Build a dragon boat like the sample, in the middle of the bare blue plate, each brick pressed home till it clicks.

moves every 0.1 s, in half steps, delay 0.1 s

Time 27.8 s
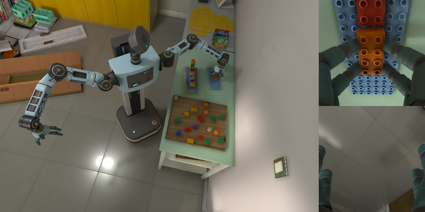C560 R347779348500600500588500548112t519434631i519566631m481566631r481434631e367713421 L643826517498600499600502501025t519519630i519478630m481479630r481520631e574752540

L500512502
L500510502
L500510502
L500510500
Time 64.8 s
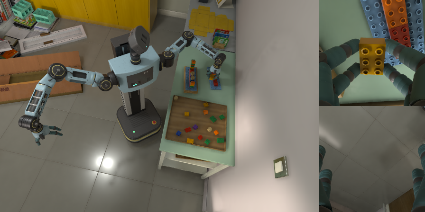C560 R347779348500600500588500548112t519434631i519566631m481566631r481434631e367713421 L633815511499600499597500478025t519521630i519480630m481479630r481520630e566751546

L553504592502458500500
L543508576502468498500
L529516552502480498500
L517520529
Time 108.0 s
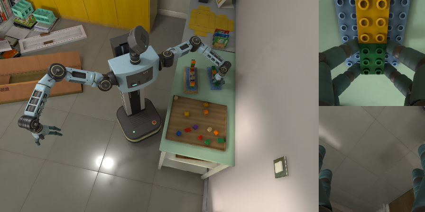C560 R346779348500600500588500548112t519434631i519566631m481566631r481434631e366713421 L643825496500600499600500502024t519521629i519480630m481481630r481521630e580752534

hold
L500510502
L500502500t500482493i500528486m500528486r500471486
L500500500t500494498i500510497m500510497r500489497
L500498500t500501500i500499500m500499500r500501500
Lt500503500i500497500m500497500r500503500
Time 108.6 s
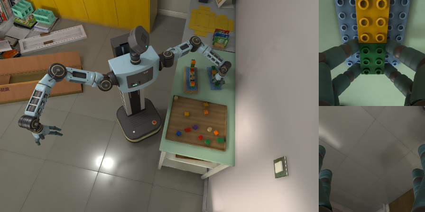C560 R347779348500600500588500548112t519434631i519566631m481566631r481434631e366713421 L644825496500600499600500502027t519522629i519479630m481479630r481522630e580752534

L498496500t500504500i500496500m500496500r500504500
L498484500r500503500
L498470498i500497500m500497500r500503500
L493454489t500502501i500496500m500496500r500503500
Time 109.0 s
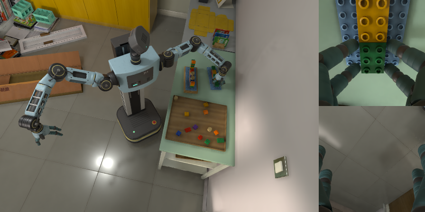C560 R347779348500600500588500548112t519434631i519566631m481566631r481434631e366713421 L643824496500600499600500502034t519526629i519475630m481476630r481526631e579752534

L486448473500496500500t500502502i500496501m500496501
L469454443498492500500t500503502
L454468416494484501500t500502501r500501501
L442486391492480499500m500499500e507502491
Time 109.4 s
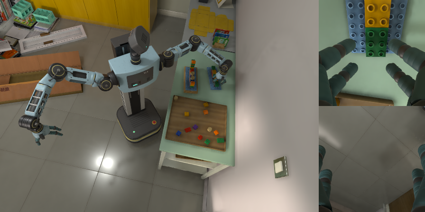C560 R347779348500600500588500548112t519434631i519566631m481566631r481434631e366713421 L641816490500600499600500505041t519529631i519471631m481472631r481528631e579751535

L435498377490478499500m500499500r500501500e513504485
L430506372490476499500e520502476
L428510370490476501500e525500468
L430512372490476501500
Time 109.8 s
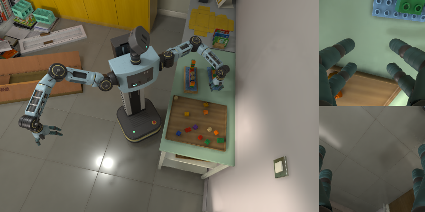C560 R347779348500600500588500548112t519434631i519566631m481566631r481434631e367713421 L630816471502600495598499517042t519529631i519471631m481471631r481529631e582751532

L433512378490478499500
L440512393490480499500
L450510410492484499500
L462506435
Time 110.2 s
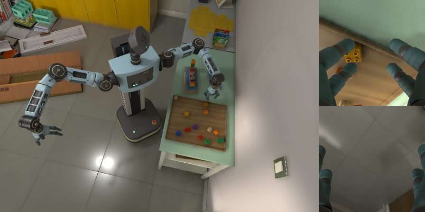C560 R347779348500600500588500548112t519434631i519566631m481566631r481434631e367713421 L620818452504599490596499529042t519529631i519471631m481471631r481529631e587751524

L474504456
L486502475
hold
L498500498
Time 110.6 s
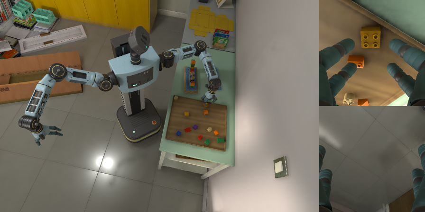C560 R347779348500600500588500548112t519434631i519566631m481566631r481434631e367713421 L616818444504599489595500532042t519529631i519471631m481471631r481529631e589750521

hold
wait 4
L500500504
hold
hold
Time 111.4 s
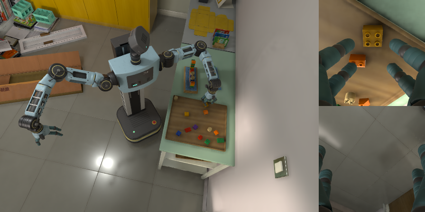C560 R347779348500600500588500548112t519434631i519566631m481566631r481434631e367713421 L616818444504599489595500532042t519529631i519471631m481471631r481529631e588750521

hold
hold
L502506496
L505514489
L507528485498498500500
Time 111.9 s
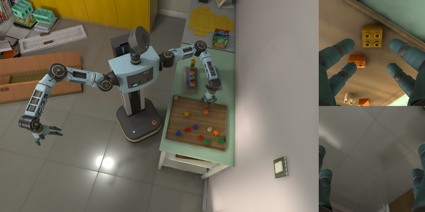C560 R347779348500600500588500548112t519434631i519566631m481566631r481434631e367713421 L616819443504599489595500532042t519529631i519471631m481471631r481529631e589750520

L507540483
L503546490
L501546494t500494500i500506500m500506500r500495500
L500536498t500497500i500504500m500504500r500497500
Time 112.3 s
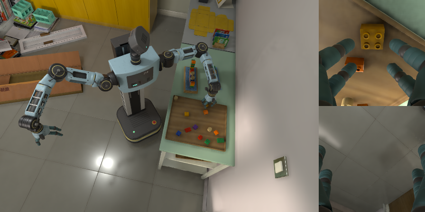C560 R347779348500600500588500548112t519434631i519566631m481566631r481434631e367713421 L617826441504599488594500533040t519528631i519472631m481472631r481529631e590751517

L500526500t500488497i500517495m500518495r500483496
L498514502t500495500i500505500m500505500r500496500
Lt500499501i500500501m500504501r500497501
Lt500502501i500497501m500500502r500499502
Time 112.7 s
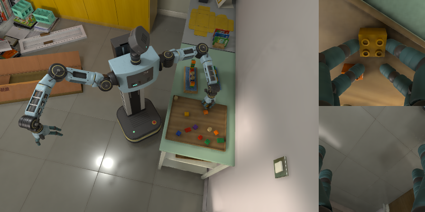C560 R347779348500600500588500548112t519434631i519566631m481566631r481434631e367713421 L617829441504599488594500533029t519523631i519478631m481481630r481520630e591751516

L500502502t500490497i500515495m500513496r500486496
Lt500480492i500530487m500527487r500472487
L500498502t500473488i500538480m500534480r500466480
L500486502t500477490i500534483m500521487r500479488
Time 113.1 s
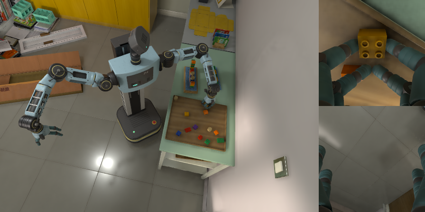C560 R347779348500600500588500548112t519434631i519566631m481566631r481434631e367713421 L617830441504599488594500533025t519521630i519479630m481495626r481506626e591751516

L500472504t500479492i500532485m500516491r500484492
L504462520t500481493i500530487m500513493r500487493
L510458541500502500500t500482494i500528488m500512494r500488494
L519462575500506500500t500483494i500527489m500511494r500490494
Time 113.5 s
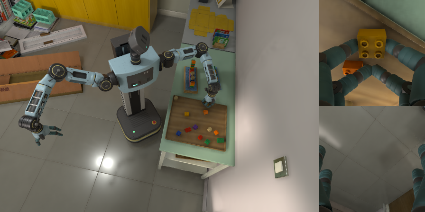C560 R347779348500600500588500548112t519434631i519566631m481566631r481434631e367713421 L618825443504599488594500533025t519521630i519479631m481495626r481506626e589751519

L525466602500510500500t500484495i500525490m500510495r500491496e454506572
L531474622500512500500t500485495i500524491m500509496r500492496e445508583
L532480632500512500500i500523491m500508496e439514580
L535486637500512500500t500486496i500522492m500507497r500493497
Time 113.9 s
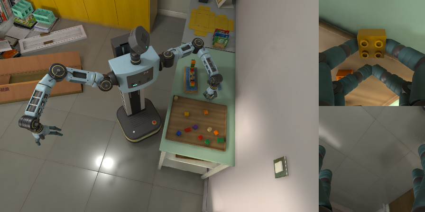C560 R347779348500600500588500548112t519434631i519566631m481566631r481434631e366713421 L622820461503599487596500527025t519521630i519479631m481495627r481506626e581752532

L535486637502512500500t500487496m500506497r500494497
L535488637502512500500i500521492
L535486637502512500500i500520493m500505498r500495498
L535486637502512500500t500488496r500496498
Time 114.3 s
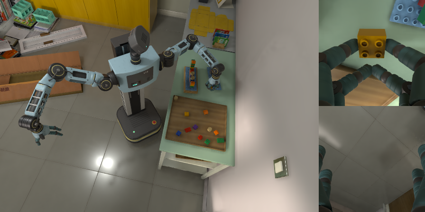C560 R347779348500600500588500548112t519434631i519566631m481566631r481434631e366713421 L628818483502599487598500521026t519521631i519479631m481494627r481506627e572753542

L535488637502512500500i500519493m500504498e459502532
L535488637502514500500t500489497e464506525
L537488637500514500500i500519494r500497499e472508519
L537486637500514500500e481506512
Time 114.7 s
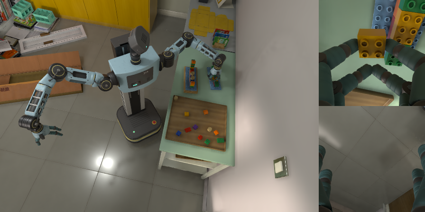C560 R347779348500600500588500548112t519434631i519566631m481566631r481434631e367713421 L634815508501599487599501512026t519521631i519479631m481494627r481507627e565753547

L534488635502512500500
L534490629502512500500i500518494m500503499
L531492618502510498500i500517494r500497499
L525498600502508498500t500489497m500502499r500498499
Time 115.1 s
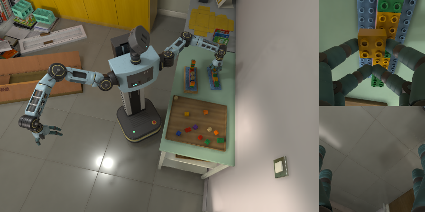C560 R347779348500600500588500548112t519434631i519566631m481566631r481434631e366713421 L640814529500599486600501506026t519521631i519479631m481494627r481507627e564753547

L521504580502506498500t500490497
L515512553i500516494m500502499
L509516527
L505516510
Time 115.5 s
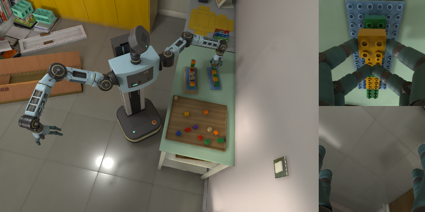C560 R347779348500600500588500548112t519434631i519566631m481566631r481434631e366713421 L642816538500599487600500504026t519521631i519479631m481494627r481507627e566753546

L502512502
L500508500
hold
hold
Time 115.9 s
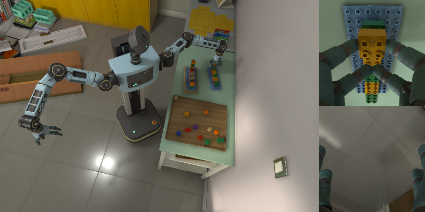C560 R347779348500600500588500548112t519434631i519566631m481566631r481434631e366713421 L642817538501599487600500504026t519521631i519479631m481494627r481507627e566753546

L500500500
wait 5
L500500498
hold
hold
L502502500500502502500
L502504500
L502504500
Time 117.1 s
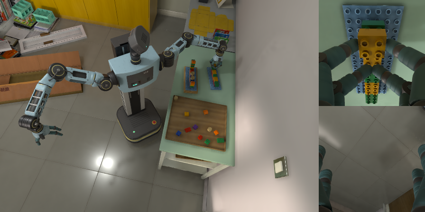C560 R347779348500600500588500548112t519434631i519566631m481566631r481434631e366713421 L642817538500599487600500503026t519521631i519479631m481494627r481507627e567753546

L502504500500500502500
L500506500
L500508500
L500510500e502510498
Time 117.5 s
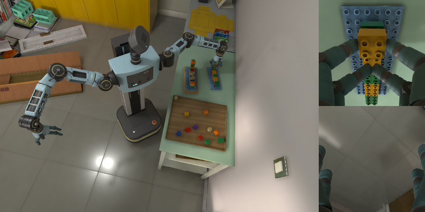C560 R347779348500600500588500548112t519434631i519566631m481566631r481434631e366713421 L642818538499599487600501503026t519521631i519479631m481494627r481507627e567754545

L500510500
hold
hold
Li500517494
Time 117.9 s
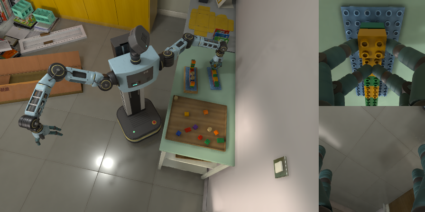C560 R346779348500600500588500548112t519434631i519566631m481566631r481434631e366713421 L642819538499599487600501503026t519521631i519479631m481494627r481507627e568755545

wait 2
L500510500t500482494i500527488m500512493r500488493
L500516498t500474489i500539478m500523484r500477485
L500522498t500473488i500540477m500524484r500476484
L500524498m500523484
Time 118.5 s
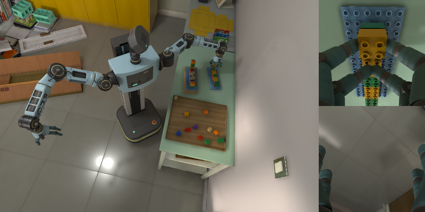C560 R346779348500600500588500548112t519434631i519566631m481566631r481434631e366713421 L642820537499599488600501503024t519521630i519480630m481495626r481505626e568755545

L500520498
L500520498t500473487
hold
hold
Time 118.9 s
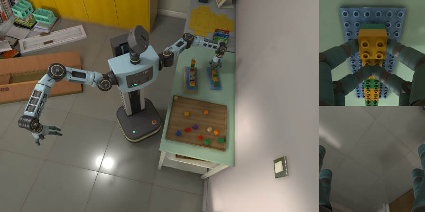C560 R346779348500600500588500548112t519434631i519566631m481566631r481434631e366713421 L642821537500599488600501503024t519521630i519480630m481495626r481505626e568755545

hold
L500510498t500485495i500521492m500512493r500488493
L500502498t500500501i500499500m500499500r500501500
L500500498t500502500i500498500m500498500r500502500
L500498500t500504500i500496500m500496500r500504500
Lt500508500i500492500m500485502r500514502
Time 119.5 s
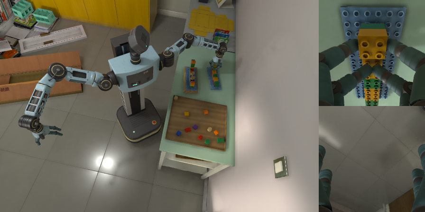C560 R347779348500600500588500548112t519434631i519566631m481566631r481434631e366713421 L642821537499599488600501503032t519525630i519477630m481492627r481509627e567755545

L498494500t500509500i500491500m500482503r500517503
L498484500t499503501i500495501m500483504r500516504
L498472498m500489503r500511503
L497456488m500493502r500507502
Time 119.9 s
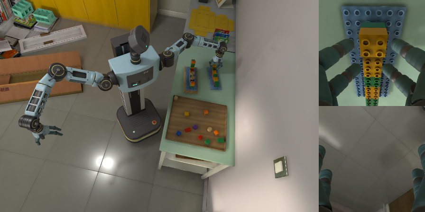C560 R347779348500600500588500548112t519434631i519566631m481566631r481434631e366713421 L642819537499599487600501503044t519530631i519470631m481475630r481525630e567754545

L490448475500502500500
L479452446500506500500e483496512
L466462419500510500500
L456478394500512500500
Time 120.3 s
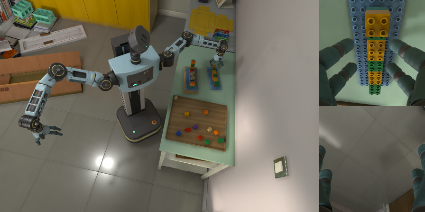C560 R347779348500600500588500548112t519434631i519566631m481566631r481434631e366713421 L639811530499599488600501501043t518529631i519470631m481471631r481529631e564753547

L449490378500514500500
L444500371498514500500
L442506369498516502500e500502500
L442508369498516502500e511504493
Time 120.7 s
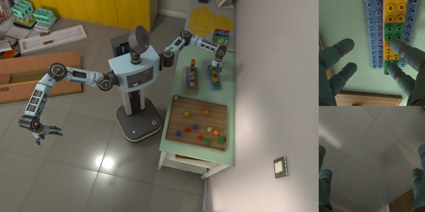C560 R347779348500600500588500548112t519434631i519566631m481566631r481434631e366713421 L631810510499599488600500493043t518529631i519470631m481471631r481529631e562752548

L442510369498516502500e519504488
L442508369498514500500e525504484
L440508369498514500500
L438508369498514500500
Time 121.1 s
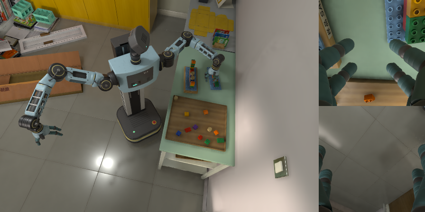C560 R347779348500600500588500548112t519434631i519566631m481566631r481434631e366713421 L622811489498599489599500485043t518529631i519470631m481471631r481529631e566752546

L438508369498516502500
L436510369498516502500
L436510371498516502500e558500449
L434510371498516500500
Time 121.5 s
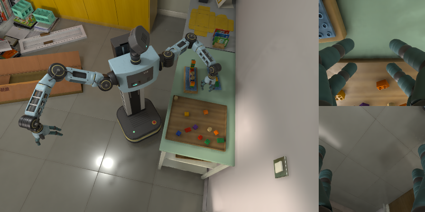C560 R347779348500600500588500548112t519434631i519566631m481566631r481434631e366713421 L612813468496599489597501476043t518529631i519470631m481471631r481529631e574751539

L434508373498514500500
L432506374498514500500
L430508376498514500500
L428508376498516500500
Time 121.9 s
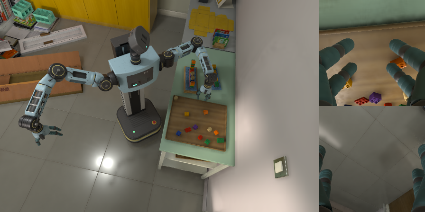C560 R347779348500600500588500548112t519434631i519566631m481566631r481434631e367713421 L601814448496599489595501469043t518529631i519470631m481471631r481529631e585750527

L426508376498516500500
L425508378498516500500
L423508380498514500500
L421506381498514500500e533494375
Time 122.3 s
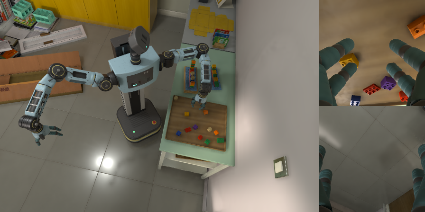C560 R347779348500600500588500548112t519434631i519566631m481566631r481434631e367713421 L589815428495599489592500460043t518529631i519470631m481471631r481529631e593750509

L419506383498514502500e524492369
L419508383498516500500e514494364
L417508385498516500500e502496363
L417506385498516500500e490498364
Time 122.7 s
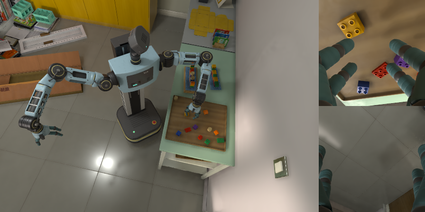C560 R347779348500600500588500548112t519434631i519566631m481566631r481434631e366713421 L576817408494599490588501453043t518529631i519470631m481471631r481529631e596749487

L417506385498514500500
L422506389498514500500
L424506394498512500500
L436504409498510500500
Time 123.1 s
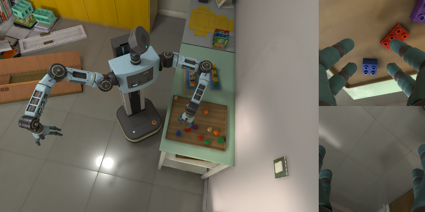C560 R347779348500600500588500548112t519434631i519566631m481566631r481434631e367713421 L563818390493599491584501446043t518529631i519470631m481471631r481529631e592749466

L445504425498508500500
L461502445
L475502464
L486500481
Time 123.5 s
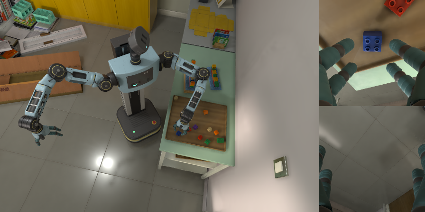C560 R346779348500600500588500548112t519434631i519566631m481566631r481434631e367713421 L555818379493599491582501443043t518529631i519470631m481471631r481529631e587750455

hold
hold
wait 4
L502498504
hold
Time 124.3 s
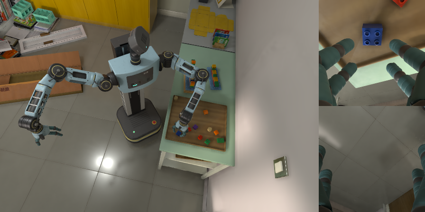C560 R347779348500600500588500548112t519434631i519566631m481566631r481434631e367713421 L554819378493599490582501443043t518529631i519470631m481471631r481529631e586750454

hold
hold
L498506498
L495516494500502500500
L493530491
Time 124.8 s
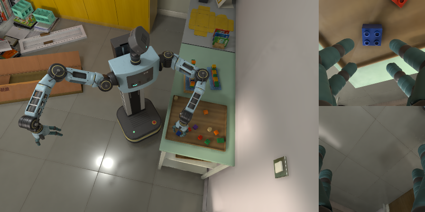C560 R347779348500600500588500548112t519434631i519566631m481566631r481434631e367713421 L554820378493599491582501442043t518529631i519470631m481471631r481529631e586751453

L493542491498502500500
L493548495
L496546498t500494500i500506500m500506500r500494500
L500536500t500497499i500504499m500504499r500496499
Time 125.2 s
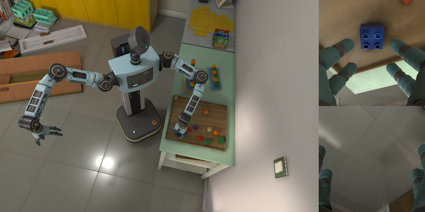C560 R347779348500600500588500548112t519434631i519566631m481566631r481434631e367713421 L553826376493599490581500442040t518528631i519471631m481472631r481528631e585754451

L500526502t500488497i500518495m500518495r500482495
L500514502t500495500i500505500m500505500r500495500
Li500503501m500503501r500497501
Lt500497500i500506500m500503500r500497500
